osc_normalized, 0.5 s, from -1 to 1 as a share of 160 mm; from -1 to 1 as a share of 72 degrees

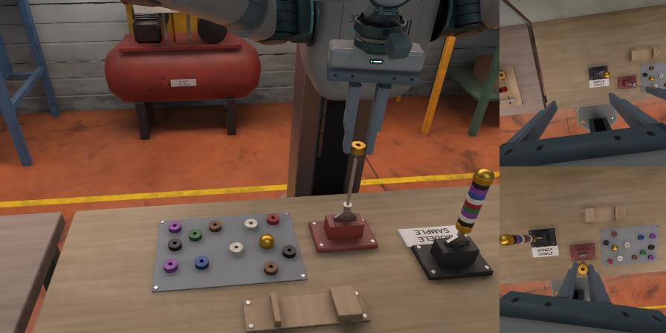R 488 -165 968, -1 0 -100, -25 -97 0, 24. L 534 112 1102, 0 0 -100, 0 -100 0, 128. Camera 1049 -417 1333, -81 10 -57, 13 99 0

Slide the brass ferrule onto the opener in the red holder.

[0.000, 0.001, -0.041, 0.000, 0.000, 0.000, 0.69, 0.000, 0.000, 0.000, 0.000, 0.000, 0.000, -1.00]
